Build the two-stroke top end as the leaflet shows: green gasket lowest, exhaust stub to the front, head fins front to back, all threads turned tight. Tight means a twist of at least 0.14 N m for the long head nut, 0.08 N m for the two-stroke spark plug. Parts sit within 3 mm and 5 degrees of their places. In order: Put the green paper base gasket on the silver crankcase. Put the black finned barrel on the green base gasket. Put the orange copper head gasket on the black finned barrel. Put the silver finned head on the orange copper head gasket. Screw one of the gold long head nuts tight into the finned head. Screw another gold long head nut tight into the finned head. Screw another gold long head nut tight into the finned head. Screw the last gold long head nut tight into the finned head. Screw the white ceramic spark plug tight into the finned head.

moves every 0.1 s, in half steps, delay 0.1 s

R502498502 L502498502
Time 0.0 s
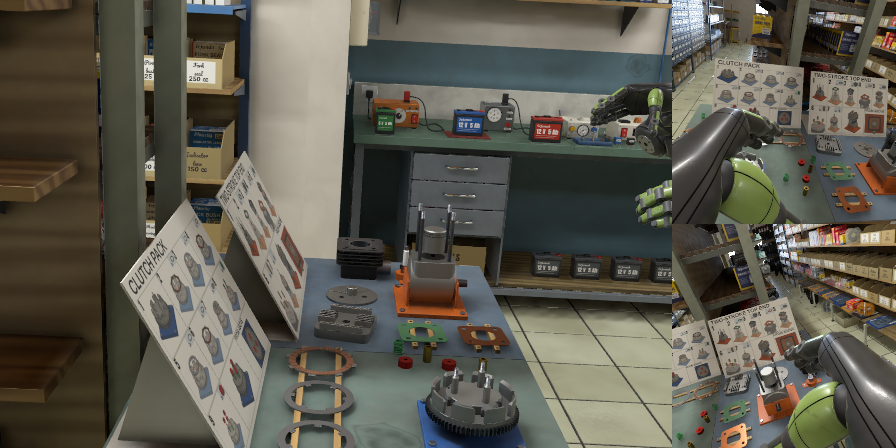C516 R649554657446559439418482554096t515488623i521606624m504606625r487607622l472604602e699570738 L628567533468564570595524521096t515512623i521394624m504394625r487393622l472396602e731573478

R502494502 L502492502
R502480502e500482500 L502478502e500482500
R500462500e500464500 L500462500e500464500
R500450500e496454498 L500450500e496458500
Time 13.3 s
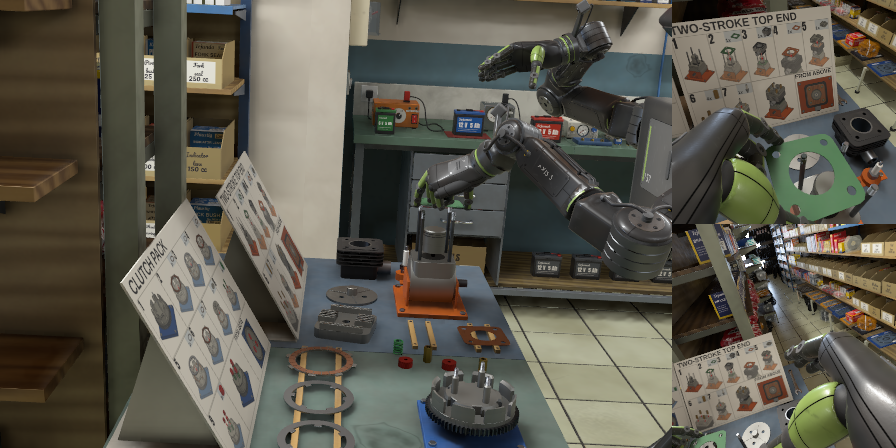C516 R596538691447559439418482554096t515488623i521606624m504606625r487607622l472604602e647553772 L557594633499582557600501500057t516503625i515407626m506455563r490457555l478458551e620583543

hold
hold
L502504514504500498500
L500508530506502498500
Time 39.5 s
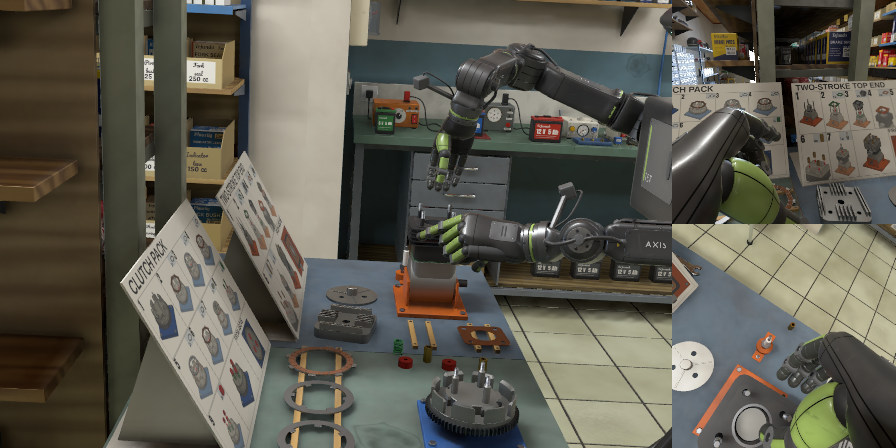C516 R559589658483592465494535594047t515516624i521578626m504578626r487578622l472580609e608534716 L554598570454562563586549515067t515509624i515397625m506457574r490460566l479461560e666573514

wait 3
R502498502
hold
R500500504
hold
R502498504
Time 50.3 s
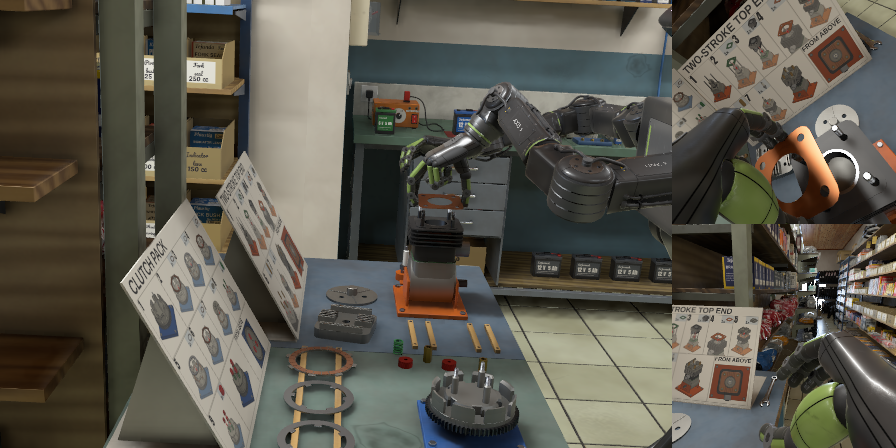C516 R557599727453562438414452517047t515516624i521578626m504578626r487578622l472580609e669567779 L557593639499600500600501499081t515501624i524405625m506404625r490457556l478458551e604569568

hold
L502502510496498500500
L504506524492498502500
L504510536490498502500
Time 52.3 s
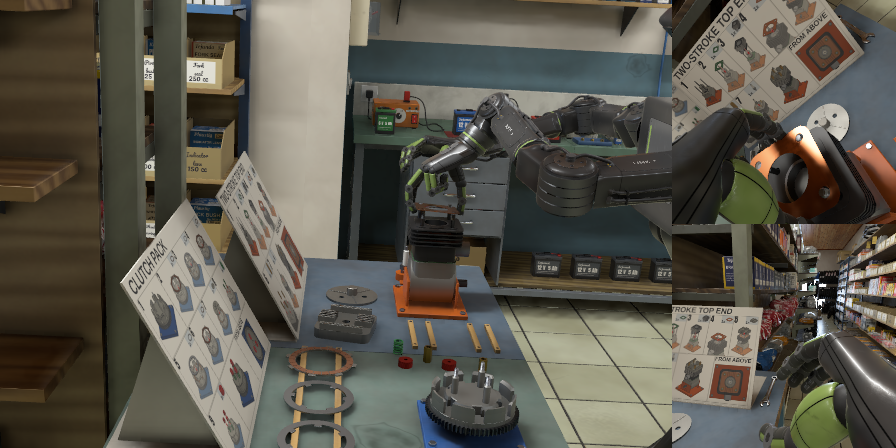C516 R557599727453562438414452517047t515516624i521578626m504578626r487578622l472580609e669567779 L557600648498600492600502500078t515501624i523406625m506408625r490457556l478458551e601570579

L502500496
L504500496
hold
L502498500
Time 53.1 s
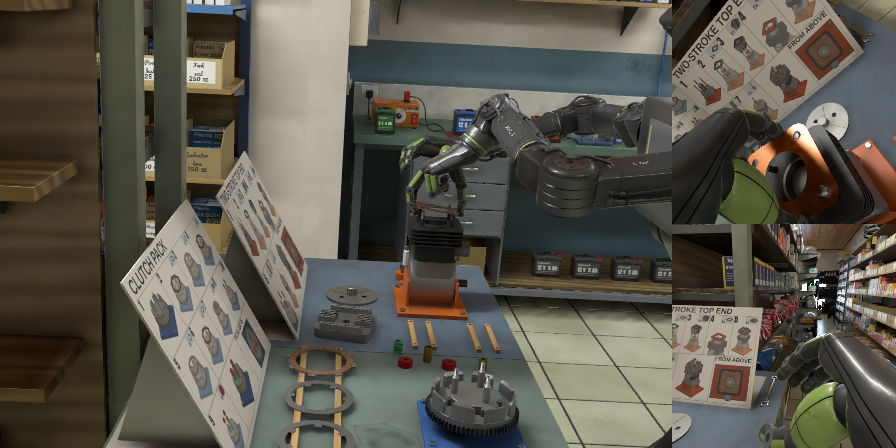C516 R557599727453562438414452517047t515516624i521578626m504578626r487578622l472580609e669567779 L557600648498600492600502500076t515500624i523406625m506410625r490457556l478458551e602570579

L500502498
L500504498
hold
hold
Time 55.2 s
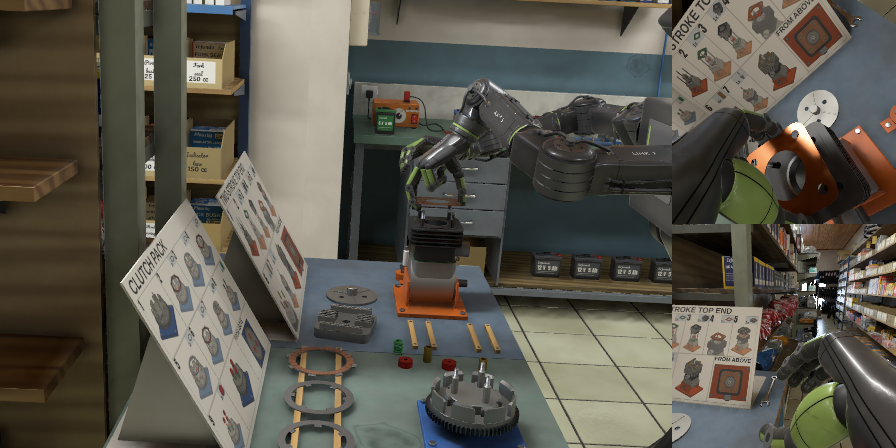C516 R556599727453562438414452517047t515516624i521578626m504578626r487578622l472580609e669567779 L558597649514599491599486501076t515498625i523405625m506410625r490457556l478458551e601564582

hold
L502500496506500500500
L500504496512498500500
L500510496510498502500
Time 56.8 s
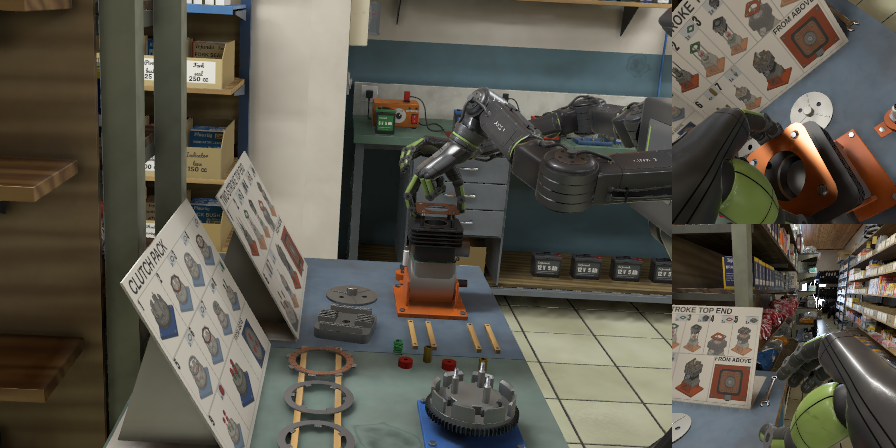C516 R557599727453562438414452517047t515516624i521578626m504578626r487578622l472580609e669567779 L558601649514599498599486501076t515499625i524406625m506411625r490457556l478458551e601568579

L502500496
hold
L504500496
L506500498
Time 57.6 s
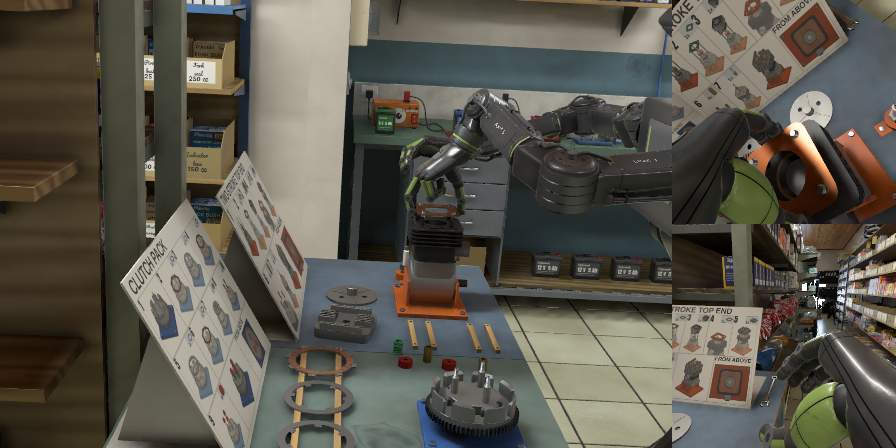C516 R557599727453562438414452517047t515516624i521578626m504578626r487578622l472580609e669567779 L558601649514599498599486501076t515499625i524406625m506411625r490457556l478458551e601569579

L500500498
L502502498
L504504498
hold
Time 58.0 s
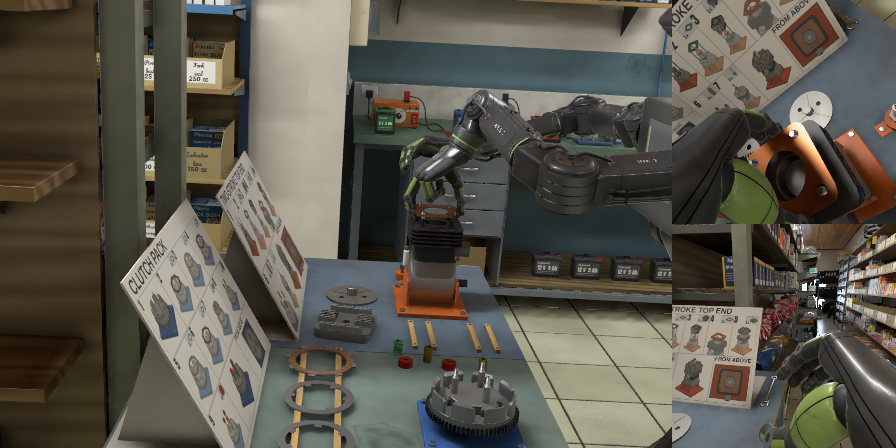C516 R557599727453562438414452517047t515516624i521578626m504578626r487578622l472580609e669567779 L558602649514599498599486501076t515499625i524406625m506411625r490457556l478458551e601569579

hold
hold
L502500498
L502504498
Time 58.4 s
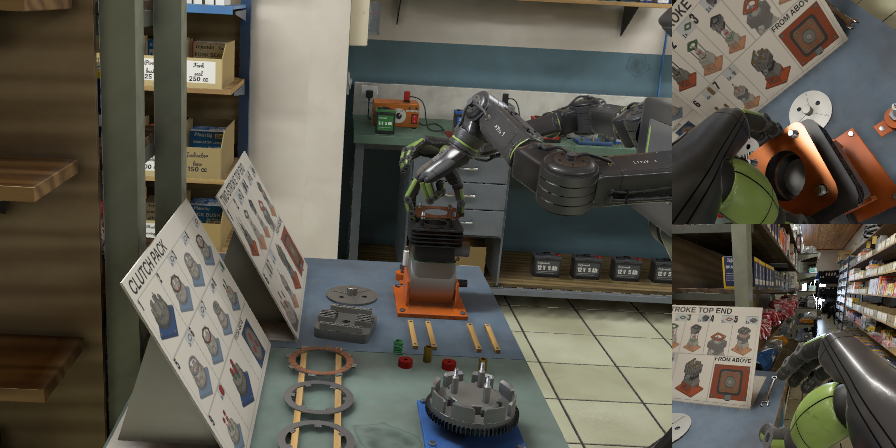C516 R557599727453562438414452517047t515516624i521578626m504578626r487578622l472580609e669567779 L558602649514599498599486501076t515499625i524406625m506411625r490457556l478458551e601569579

L504508496
L504508496
L502498498500500500500
L502498498500500498500
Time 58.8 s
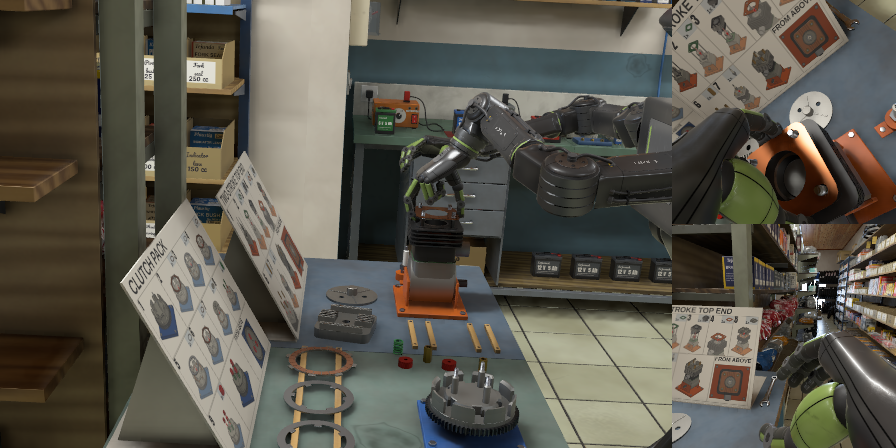C516 R557599727453562438414452517047t515516624i521578626m504578626r487578622l472580609e669567779 L558603649513599498599487501075t515499625i524406625m506411625r490457556l478458551e602570578

L502498498t503488500i498509501
hold
hold
hold
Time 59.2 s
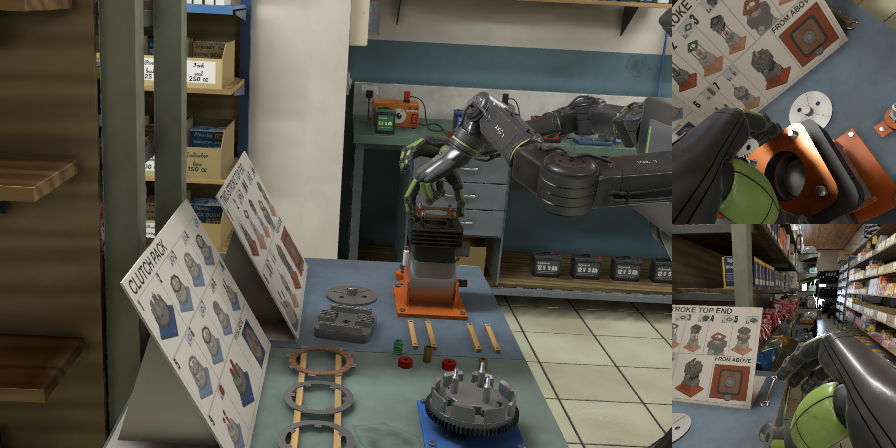C516 R557599727453562438414452517047t515516624i521578626m504578626r487578622l472580609e669567779 L558603649513599498599487501076t516499624i523406625m506411625r490457556l478458551e602570579

Lt502489501i500508501
Lt501495500i500504500
Lt500501500i500499500
Lt500502500i500497500m500497500
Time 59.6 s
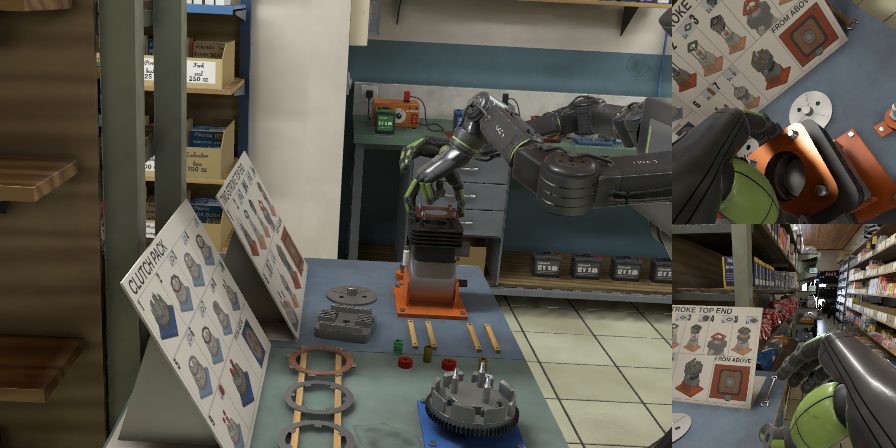C516 R557599727453562438414452517047t515516624i521578626m504578626r487578622l472580609e669567779 L558603649513599498599487501076t516500624i523405625m506411625r490457556l478458551e602570579

Lt500504500i500495500m500495500
Lt500509499i500495500m500485500r500501502l500501501
Lt500508500m500483500r500502506l501502505
Li501498500r500501505l500501504
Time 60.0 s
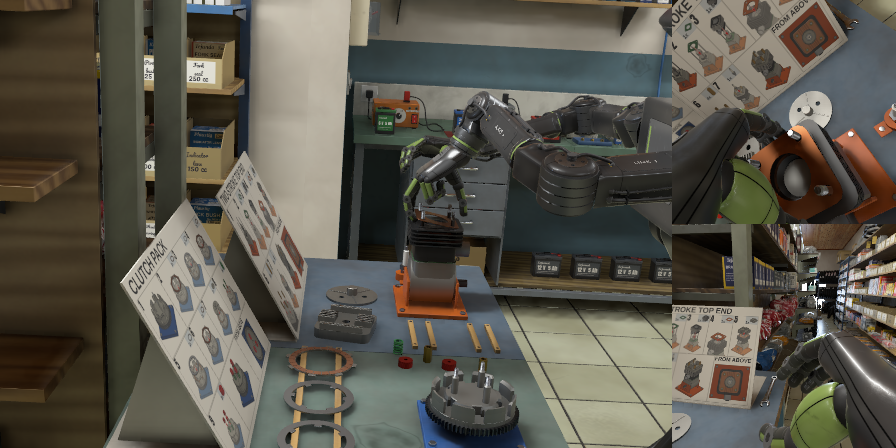C516 R557599727453562438414452517047t515516624i521578626m504578626r487578622l472580609e669567779 L558602649513599498599487501092t516507624i523399625m506401625r490458557l478459552e602570579

Lm500495499r500501506l500501505
Lt500499500m500502500r500500502l500500502
Lm500504500r500500502l500500502
Lr500500502l501500502
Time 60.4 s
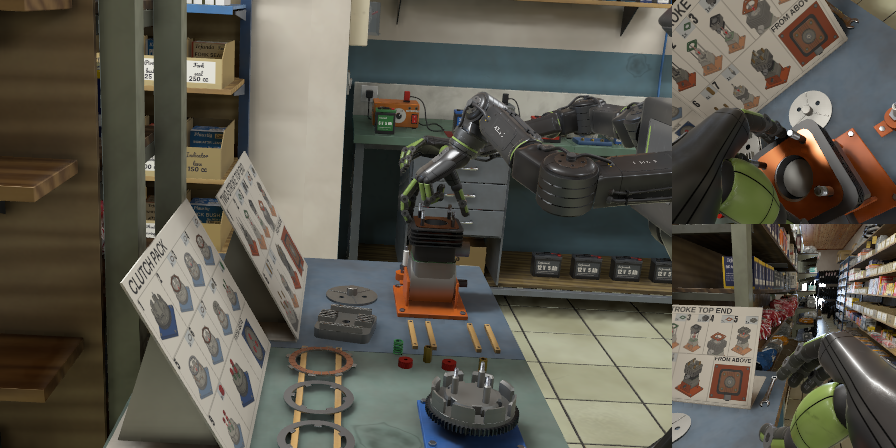C516 R556599727453562438414452517047t515516624i521578626m504578626r487578622l472580609e669567779 L558603649514599498599486501096t516509624i524398625m506394625r490459563l478460557e602570579

hold
hold
L502496498r500501501
L502476498
L504450498
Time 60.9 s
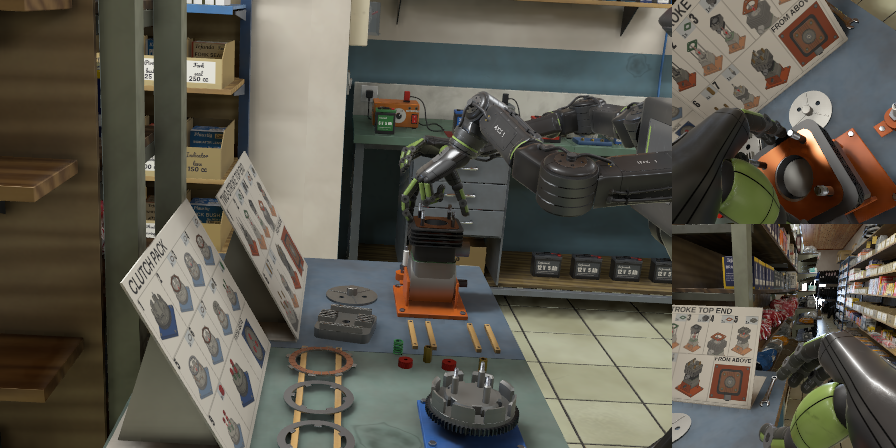C516 R557599727453562438414452517047t515516624i521578626m504578626r487578622l472580609e669567779 L558602649514599498599486501096t516509624i524398625m506397625r490460566l479461559e602570579

L504436498e496454506
L502436498e498442504
L502456496e500458504
L502482496
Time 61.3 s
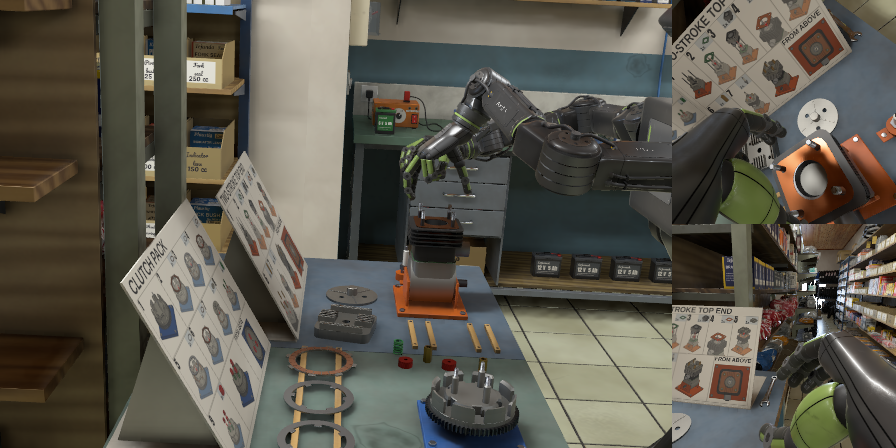C516 R557599727453562438414452517047t515516624i521578626m504578626r487578622l472580609e669567779 L558590649514599498599487501096t516509624i524398625m506397625r490460566l479460559e601561579

hold
hold
L486498474500504506500t499498501i500502501m500504501
L470498446500506512500t499486501i500514501m500513501
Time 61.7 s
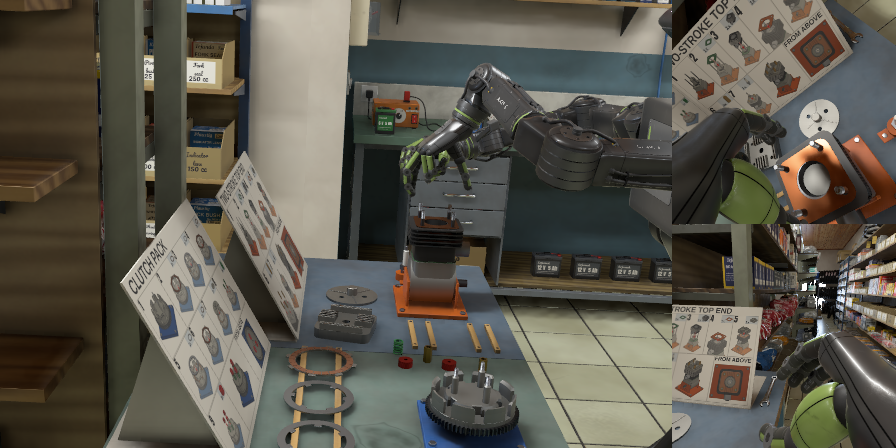C516 R557599727453562438414452517047t515516624i521578626m504578626r487578622l472580609e669567779 L557589648513599498599487500096t516509624i524398625m506397625r490460566l479460559e601559579

L458504422500508518500i500513500
L452514412500510522500m500511499
L450532412500510524500t500492499i500509499m500511499
L454550420502510524500t500490500i500512500m500512500
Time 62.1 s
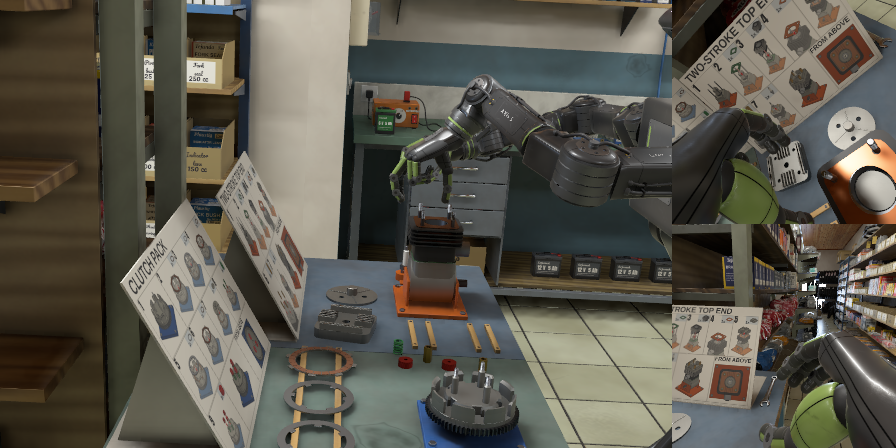C516 R557599727453562438414452517047t515516624i521578626m504578626r487578622l472580609e669567779 L547591632499600498600501494068t515495625i524411625m506412625r490460566l479460559e604562566

L462568432502510524500t500490499i500511500m500506500e536544432
L468580442502510524500t500497500i500505500m500505500
L472588448502510522500t500497500i500502500
L474594450502510522500t500499500i500501500m500501500
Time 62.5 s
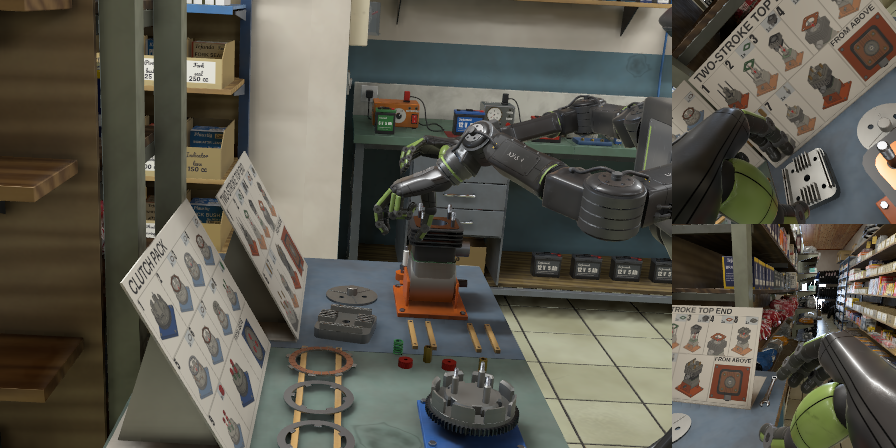C516 R557599727453562438414452517047t515516624i521578626m504578626r487578622l472580609e669567779 L538604620484599499598516487048t515485624i524423625m506421625r490460566l479460559e611571552

L474592450504508522500t501494500i500504500m500502500r500500499l500500499
L476590452504508522500t500498500i500501500m500501500r500499500l500500501
L480576458502508518500i500499500r500500501
L486558468502506514500t500501500r500500501e520528490
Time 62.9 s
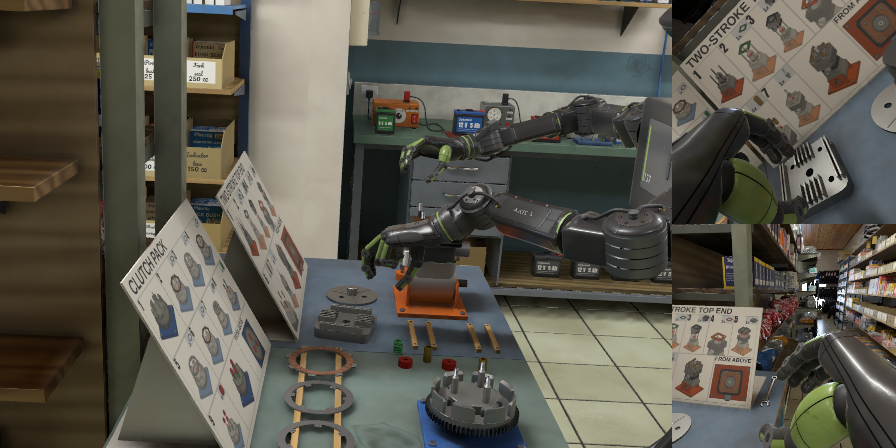C516 R557599727453562438414452517047t515516624i521578626m504578626r487578622l472580609e669567779 L531627608468595503593532480042t515482624i524426625m506424625r490460566l479461559e619584544

L492530482
L500510494500500504500
hold
hold
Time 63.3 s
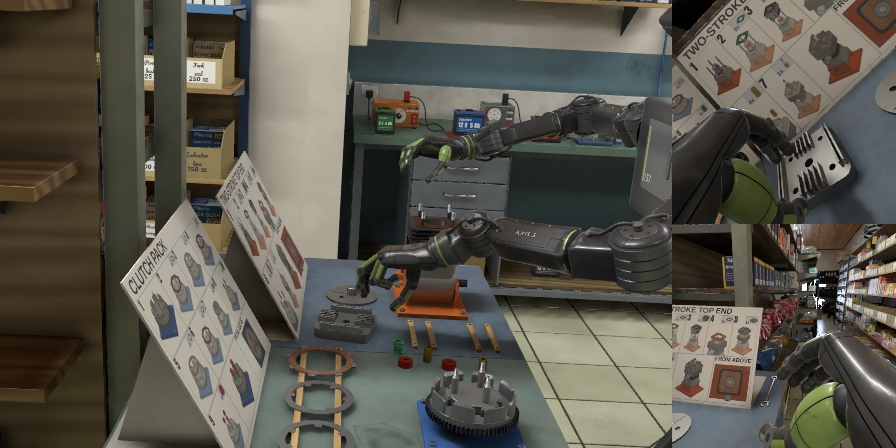C516 R557599727453562438414452517047t515516624i521578626m504578626r487578622l472580609e669567779 L529633605463593504590537478043t515483624i524424625m506424625r490460566l479461560e622588543

hold
hold
L500496498
hold
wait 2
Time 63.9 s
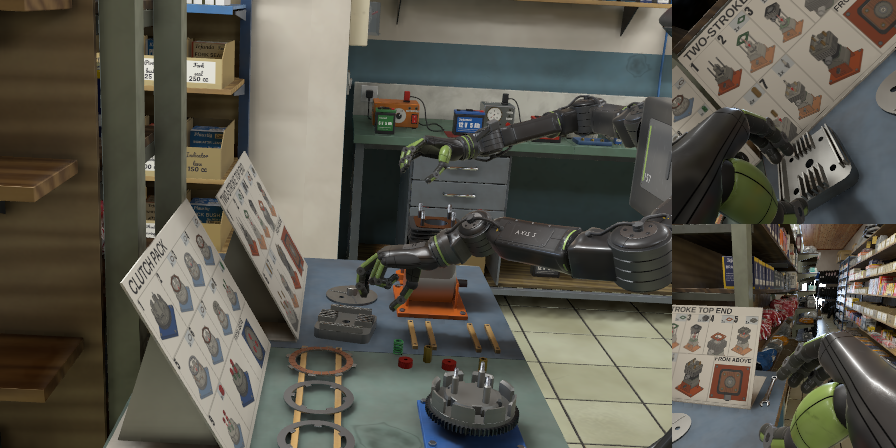C516 R557599727453562438414452517047t515516624i521578626m504578626r487578622l472580609e669567779 L529632605463593504590537478043t515483624i524424625m506424625r490460566l479461560e622588543

L492510500
L482524502
L476534502
L476534502
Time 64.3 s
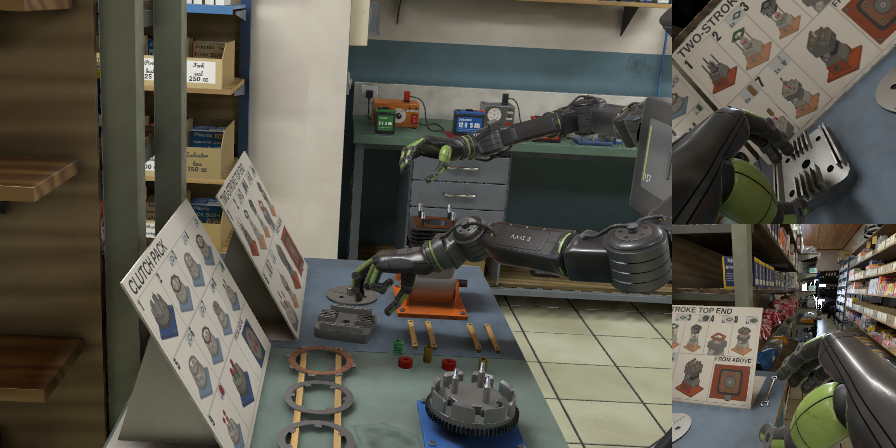C516 R557599727453562438414452517047t515516624i521578626m504578626r487578622l472580609e669567779 L526636606463593504590537478044t515483624i524424625m506424625r490460566l479461560e621589545

L486534500
L496532500502502502500
L502524498
L502516498
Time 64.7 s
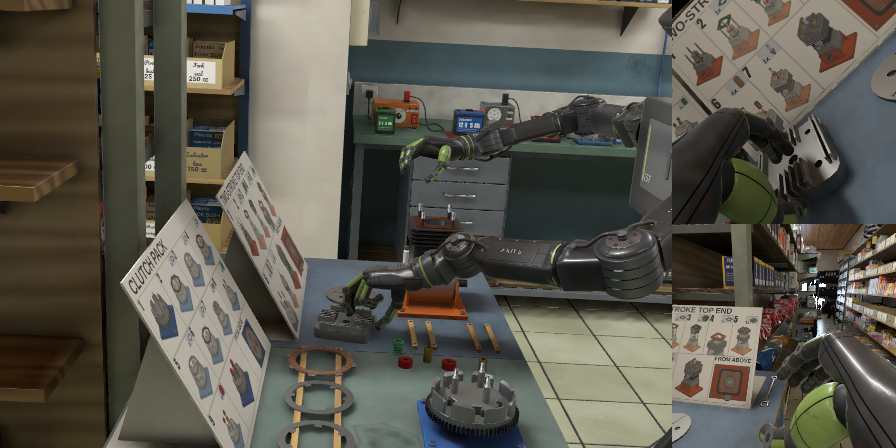C516 R556599727453562438414452517047t515516624i521578626m504578626r487578622l472580609e669567779 L523644606463593504590537478044t515483624i524424625m506424625r490460566l479461560e620593549

L502506498
hold
Lt500495500i500505500m500505500
hold
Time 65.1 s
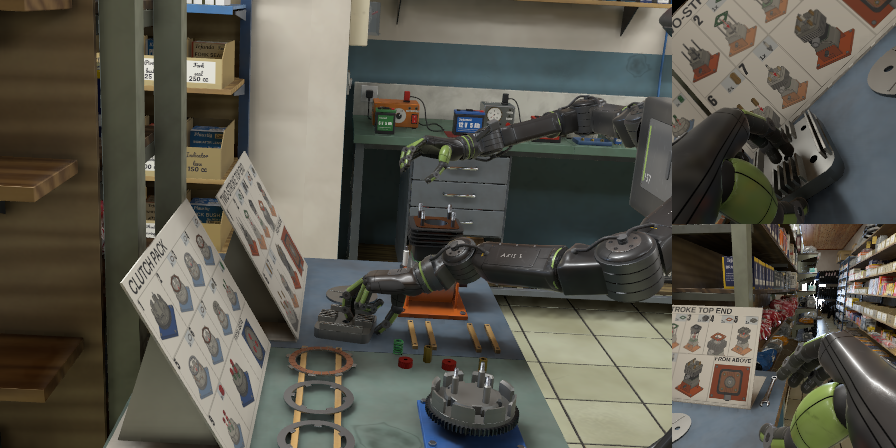C516 R557599727453562438414452517047t515516624i521578626m504578626r487578622l472580609e669567779 L523645606462592505590538478043t515482624i524424625m506424625r490460566l479461560e621594549

L502500498t500495500i500505500m500505500
Lt500496500i500505500m500504500
L502498498t500501500i500502500m500505500
Lt501489498i499505499m500504499r500500499l500500499
Lt502476493i498511497m500509496r500500497l500500497
Lt503467488i498515495m499514494
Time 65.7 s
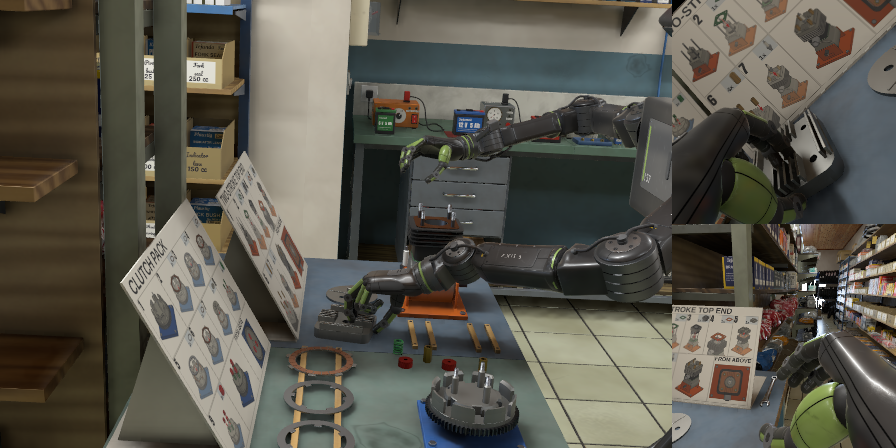C516 R557599727453562438414452517047t515516624i521578626m504578626r487578622l472580609e669567779 L523645606462593505590538478032t515477624i524430625m506430625r490460566l479460559e621594549

Lt503469489i498515495r500500497l501500497
Lt503469489i498517495m499516494r500500497
Lm500516494r500500497l501499498
Lr500500497l500500498
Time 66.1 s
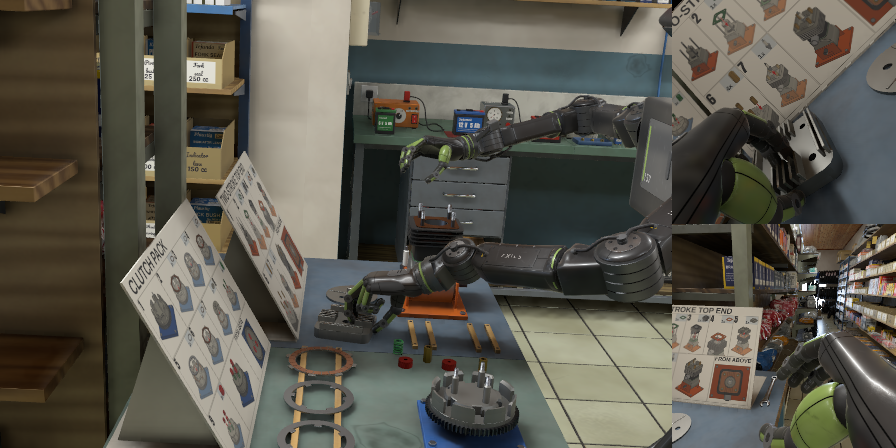C516 R557599727453562438414452517047t515516624i521578626m504578626r487578622l472580609e669567779 L523646606463593505590537478030t515475624i523430625m506430625r490460561l479460555e621594549

hold
L502494498r500499497l500500498
L502486498
L502472498
L504454500r499499498l500499498
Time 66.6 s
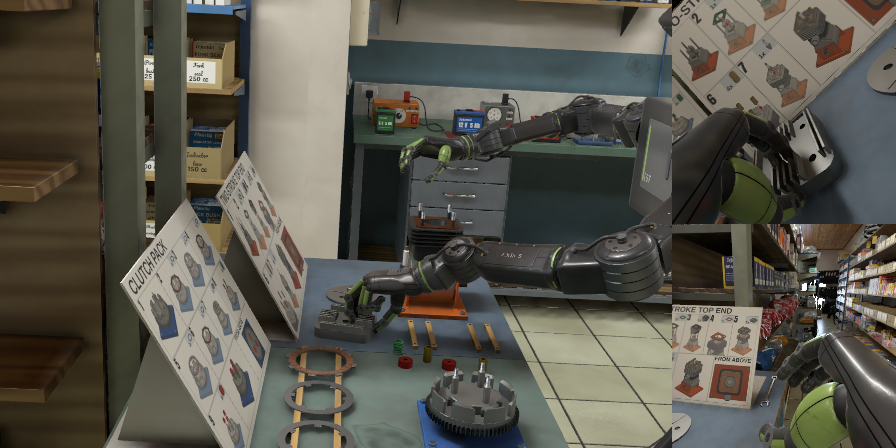C516 R556599727453562438414452517047t515516624i521578626m504578626r487578622l472580609e669567779 L523645606463593504590537478029t515475624i523431625m506431625r491459558l479460553e620594549

L508440504500498502500e494470488
L518426510500496502500
L528418516500494502500r500498499l500499499
L534416522500494502500
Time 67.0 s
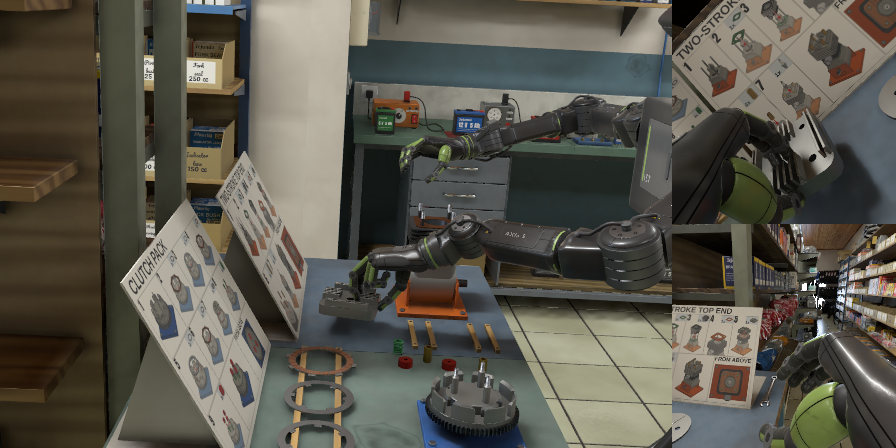C516 R556599727453562438414452517047t515516624i521578626m504578626r487578622l472580609e670567779 L525634607463593504590537479029t515475624i523431625m506431625r490458556l478459551e620589547

L536416522500494500500
L536416522500494500500
L534418520500494502500e488468500
L534418520500494502500e486466504
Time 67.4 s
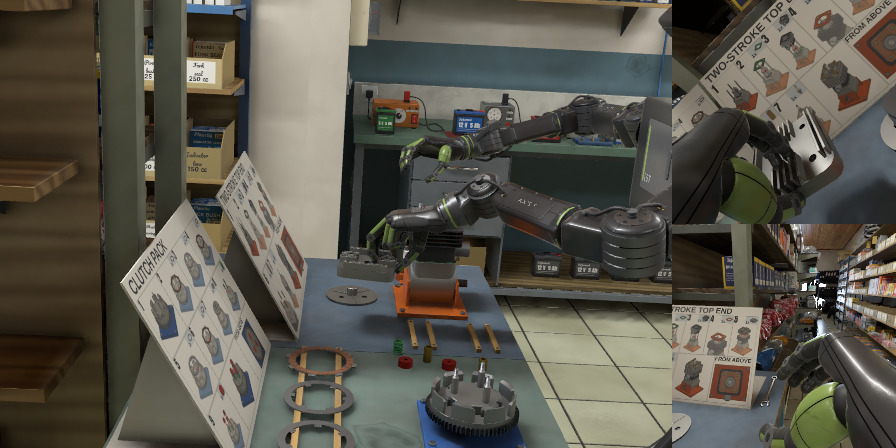C516 R557599727453562438414452517047t515516624i521578626m504578626r487578622l472580609e670567779 L532617612463593502591537483029t515476624i523431625m506431625r490457556l478458550e619584545

L534418520500492500500e484468508
L534416522502494500500e482468514
L536418522502494502500e482468516
L540420524500494502500e482466516
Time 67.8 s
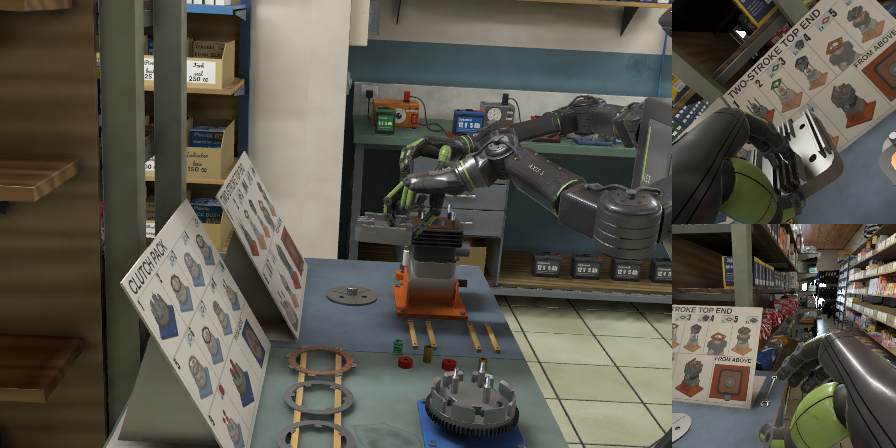C516 R556599727453562438414452517047t515516624i521578626m504578626r487578622l472580609e670567779 L540599617463593500592537489029t515476624i523431625m506431625r490457556l478458550e616577546

L546430528500494502500e480468522
L558452536500492500500e478478528
L568474542500492500500e478488534
L572488546500494500500e476494542
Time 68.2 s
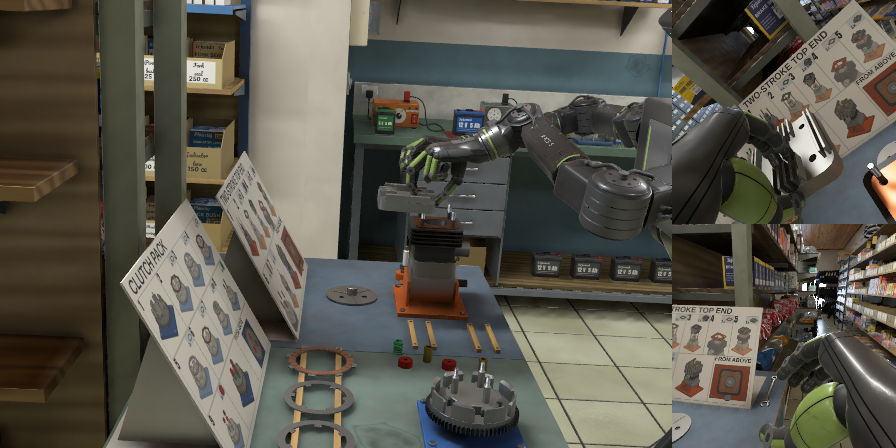C516 R556599727453562438414452517047t515516624i521578626m504578626r487578622l472580609e669567779 L549587623462593499592538493029t515476624i523431625m506431625r490457556l478458550e612570550

L572494546500494502500e476498548
L564498542498494502500e476500548
L552496532500496502500e482498542
L532496516500498500500e490498524
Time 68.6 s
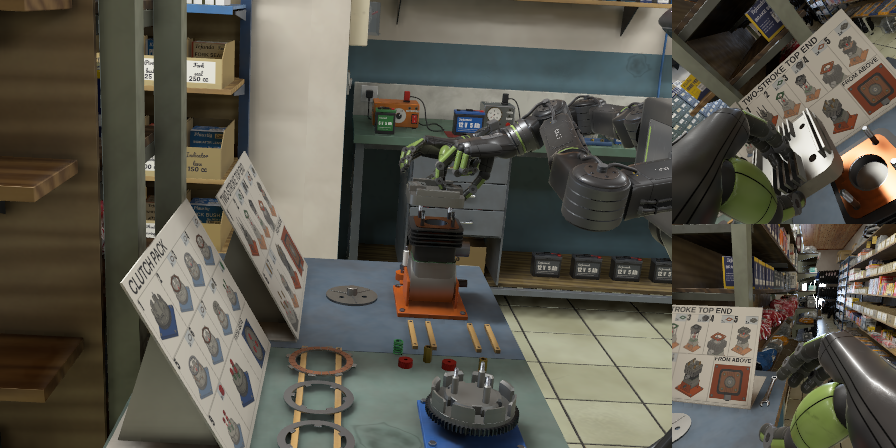C516 R557599727453562438414452517047t515516624i521578626m504578626r487578622l472580609e669567779 L564586634462592496592538498029t515476624i523431625m506431625r490457556l478458550e607570559

L512496504e496498510
Le498498506
hold
hold
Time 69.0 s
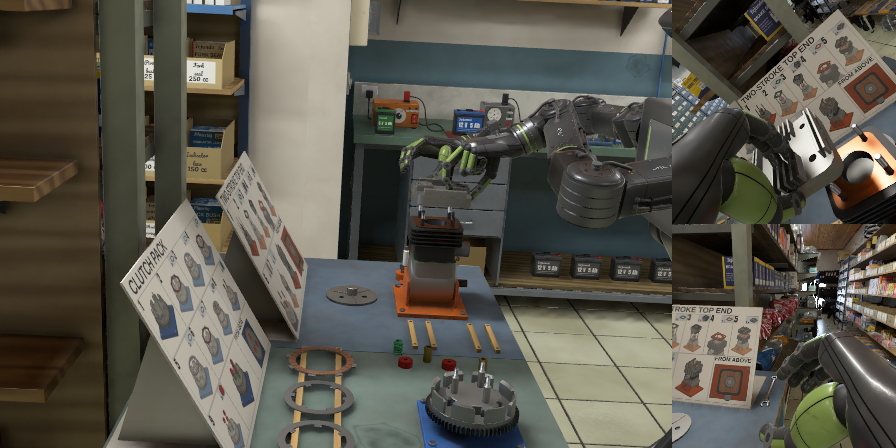C516 R556599727453562438414452517047t515516624i521578626m504578626r487578622l472580609e669567779 L567587635462593496593537498029t515476624i523431625m506431625r490457556l478458550e606570562

hold
hold
L504496498t502469489i499515496
hold
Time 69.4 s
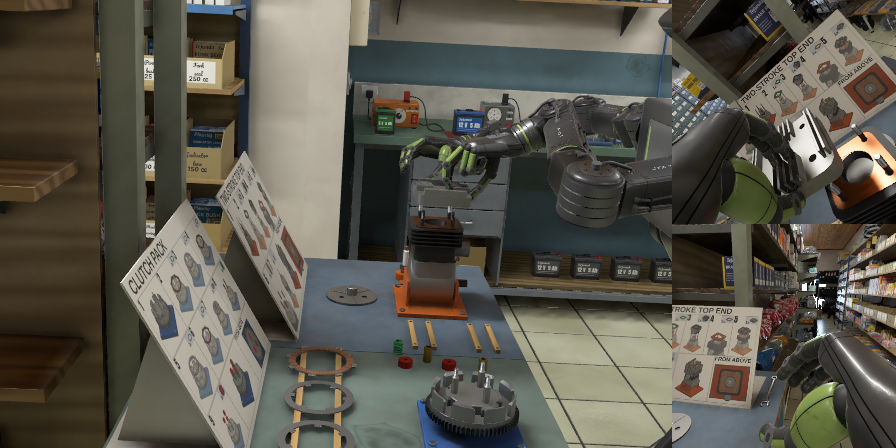C516 R557599727453562438414452517047t515516624i521578626m504578626r487578622l472580609e669567779 L567587636463593496593537498029t515476624i523431625m506431625r490457556l478458550e606570562

hold
hold
L504500512
L504504526502500502500
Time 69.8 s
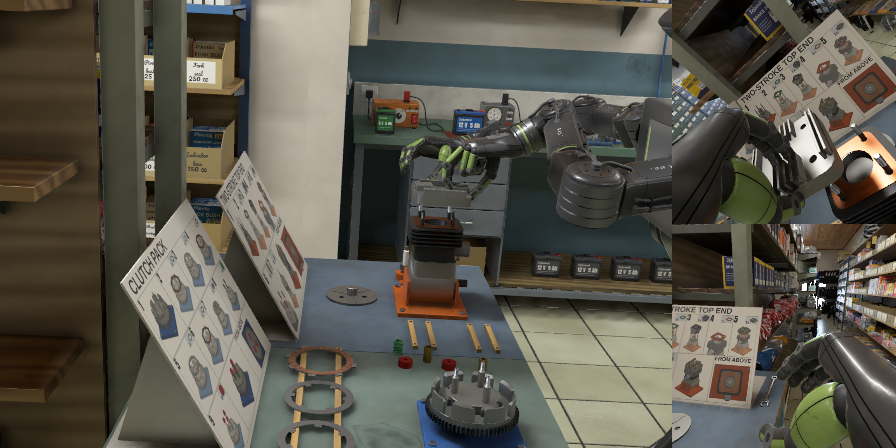C516 R557599727453562438414452517047t515516624i521578626m504578626r487578622l472580609e669567779 L567587636463593496593537498029t514476624i523431625m506431625r490457556l478458550e606570562

L504506536502500500500
L502506536502500500500
L502506534502500500500
L504506530502500500500
